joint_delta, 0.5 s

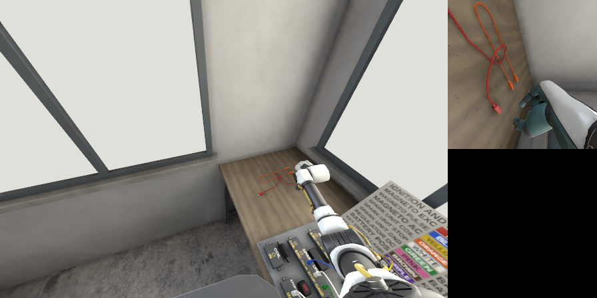R joints 19 36 63 17 -38 -30, 522 -630 73, 9 -59 -80, 99 17 -1, 13, tips 15 27 124, 15 67 126, 7 43 74, -10 40 66, -21 39 59. Torso joints 442. Base. Camera 84 -41 738, 75 -19 -63, -25 -97 -1

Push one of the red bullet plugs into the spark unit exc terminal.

R500458441376571565499t500499500i499501500m500500500r500500499l500500500 B500500500
